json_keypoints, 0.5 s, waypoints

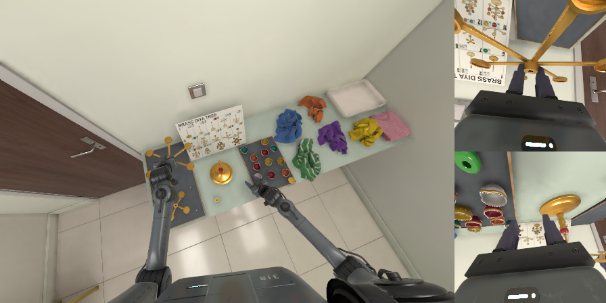R 370 -166 109, 58 33 -74, -49 87 0, 50. L 508 284 255, 64 16 -75, -23 97 0, 26. Base. Head -6 69. Camera 216 -6 1033, 36 -4 -93, -10 -99 0
{"right": {"points": [300.0, -205.7, 197.8, 386.9, -196.3, 108.4, 352.4, -135.4, 108.7]}, "left": {"points": [431.5, 265.8, 345.6, 503.1, 306.6, 255.5, 513.8, 262.2, 255.5]}, "base": [0.0, 0.0, 0.000], "head": [-0.101, 1.200]}

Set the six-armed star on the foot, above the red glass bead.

{"right": {"points": [276.6, -295.8, 172.0, 363.5, -286.5, 82.7, 329.2, -225.6, 83.0]}, "left": {"points": [408.2, 167.7, 423.9, 488.7, 164.2, 334.4, 485.4, 144.5, 334.5]}, "base": [0.0, 0.1, 0.000], "head": [-0.098, 1.200]}
